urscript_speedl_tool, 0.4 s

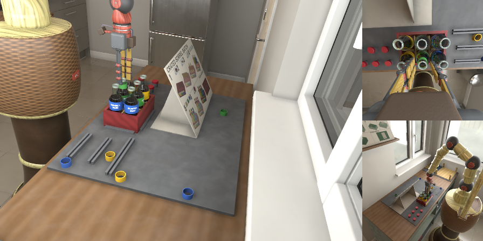R -185 458 1017, 0 100 1, -23 1 -97, 45. Base. Camera 649, 5 53 85, 100 -9 0

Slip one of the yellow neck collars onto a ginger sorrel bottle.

speedl(in_tool([0.029, 0.096, -0.085, -0.02, 0.00, 0.05]), a=5)
rq_move(162)
set_base([0.000, 0.000, 0.000])
